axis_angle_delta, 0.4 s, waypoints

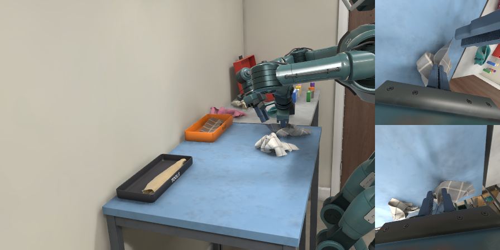R 445 -120 65, -44 12 -89, -28 -96 1, 22. L 361 -88 56, 9 -57 -82, 10 -81 58, 2. Base. Camera 125 1398 499, 40 -87 -28, -92 -40 -7

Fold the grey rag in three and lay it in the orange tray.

right position: -1.1 0.3 -2.3; rotation: 0.15 -0.60 0.79 0.1; gripper: 2.2
left rotation: -0.14 0.45 0.88 0.1; gripper: 0.0
base: 0.0 0.0 0.0
